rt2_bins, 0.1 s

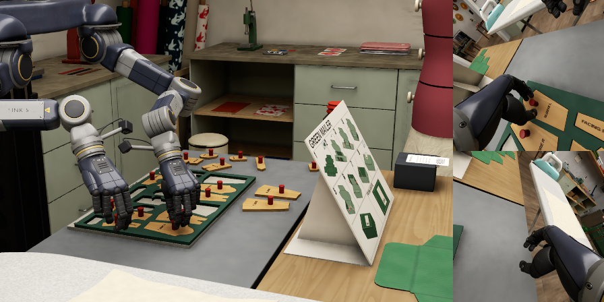R 462 -379 112, 0 0 -100, 87 -50 0, 30, tips 15 24 124, 24 69 125, 6 69 125, -10 40 66, -22 39 60. L 502 -177 42, -1 1 -100, -78 62 2, 25, tips 15 -26 125, 24 -66 126, 7 -66 125, -10 -41 64, -22 -39 58. Base. Camera 1099 -1389 612, -35 89 -29, 93 36 -1

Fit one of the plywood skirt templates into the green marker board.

0 128 128 128 128 128 128 174 128 128 128 128 128 128 128 128 128 128 128 128 128 128 128 135 140 136 128 128 143 173 128 128 128 128 128 128 128 128 128 128 128 128 128 128 129 128 128 128
